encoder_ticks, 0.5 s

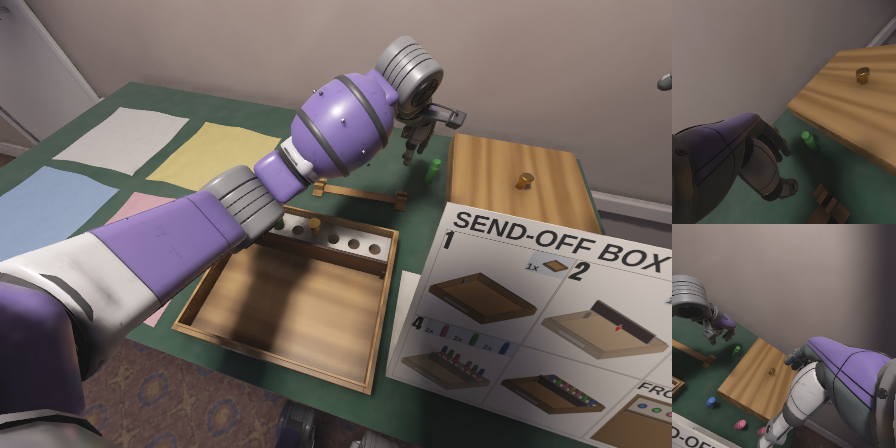R joints 113 55 -42 126 -103 111 -122, 447 -209 1143, 0 0 -100, 100 0 0, 96, tips 15 -12 123, 21 106 124, 4 106 125, -13 107 122. L joints 82 8 -41 81 23 -84 25, 636 3 897, 0 1 -100, -96 27 0, 33, tips 15 -23 124, 24 -70 125, 6 -70 125, -10 -40 66. Torso joints 395. Base. Head 18 55. Camera 166 22 1264, 54 18 -82, 31 -95 0
3335,2678,1570,3478,872,3313,660,96,15,-12,123,21,106,124,4,106,125,-13,107,122,2975,2135,1581,2970,2314,1097,2332,33,15,-23,124,24,-70,125,6,-70,125,-10,-40,66,395,0,0,2048,2253,2675

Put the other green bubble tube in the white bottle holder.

3334,2678,1570,3478,872,3312,660,96,15,-12,123,21,106,124,4,106,125,-13,107,122,3095,2018,1519,2651,2368,1269,2278,33,15,-23,124,24,-70,125,6,-71,125,-10,-40,65,395,0,0,2048,2253,2675
